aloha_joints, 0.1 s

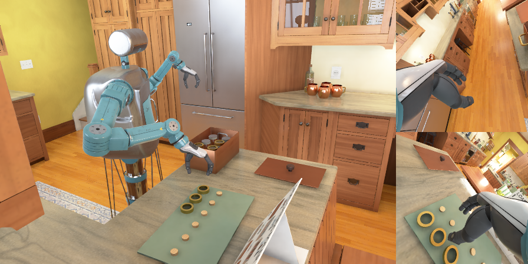R joints -19 76 4 132 38 -63 58, 370 -378 146, 0 1 -100, 99 -17 0, 64, tips 15 7 124, 24 86 125, 7 86 125. L joints -8 61 50 128 69 -102 20, 326 474 323, 0 0 -100, -99 -15 0, 44, tips 15 -18 124, 24 -76 125, 6 -76 126. Torso joints 456. Base. Camera 408 -1462 735, -3 93 -36, 100 1 -5
[-0.142, 1.061, 0.874, 2.232, 1.204, -1.786, 0.349, 0.45, 0.015, -0.018, 0.124, 0.024, -0.076, 0.125, 0.006, -0.076, 0.126, -0.333, 1.325, 0.071, 2.309, 0.659, -1.106, 1.014, 0.67, 0.015, 0.007, 0.124, 0.024, 0.086, 0.125, 0.007, 0.086, 0.125, 0.456, 0.000, 0.000, 0.000]

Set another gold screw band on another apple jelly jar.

[-0.142, 1.062, 0.874, 2.233, 1.204, -1.787, 0.349, 0.46, 0.015, -0.017, 0.124, 0.024, -0.076, 0.125, 0.006, -0.076, 0.125, -0.601, 1.153, 0.292, 2.277, 0.567, -1.066, 0.923, 0.67, 0.015, 0.007, 0.124, 0.024, 0.087, 0.125, 0.006, 0.087, 0.125, 0.456, 0.000, 0.000, 0.000]
